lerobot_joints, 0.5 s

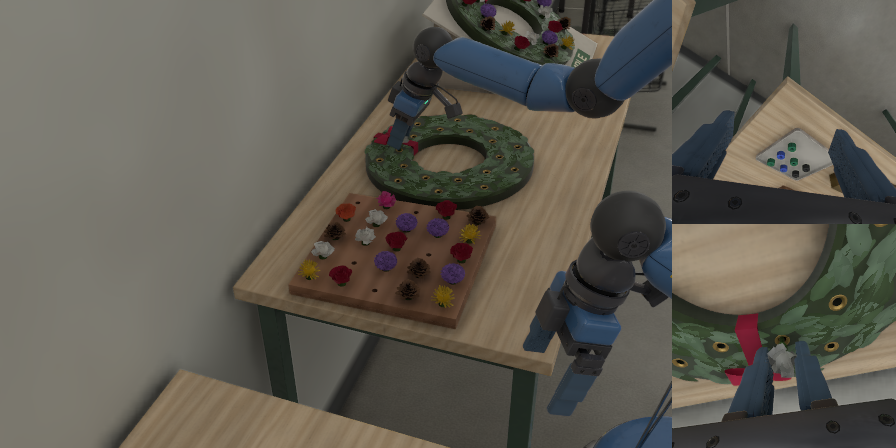R joints 44 30 67 4 -77 -12, 531 -625 797, 29 -19 -94, 53 85 0, 25. L joints -14 1 127 -5 -110 12, 454 136 887, 30 0 -95, 0 100 0, 94. Torso joints 636. Base. Camera 716 800 1618, -2 -81 -58, -99 8 -7
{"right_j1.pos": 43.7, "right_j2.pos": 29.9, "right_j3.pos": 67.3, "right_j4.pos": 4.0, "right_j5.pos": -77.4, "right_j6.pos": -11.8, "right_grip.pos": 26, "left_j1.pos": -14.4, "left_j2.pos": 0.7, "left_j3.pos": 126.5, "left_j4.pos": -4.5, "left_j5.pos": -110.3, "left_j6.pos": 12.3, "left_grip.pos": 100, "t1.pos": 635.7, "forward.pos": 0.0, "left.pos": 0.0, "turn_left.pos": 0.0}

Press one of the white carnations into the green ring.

{"right_j1.pos": 43.8, "right_j2.pos": 29.8, "right_j3.pos": 65.3, "right_j4.pos": 4.2, "right_j5.pos": -75.2, "right_j6.pos": -12.1, "right_grip.pos": 12, "left_j1.pos": -14.5, "left_j2.pos": 0.8, "left_j3.pos": 126.5, "left_j4.pos": -4.5, "left_j5.pos": -110.3, "left_j6.pos": 12.3, "left_grip.pos": 100, "t1.pos": 635.6, "forward.pos": 0.0, "left.pos": 0.0, "turn_left.pos": 0.0}
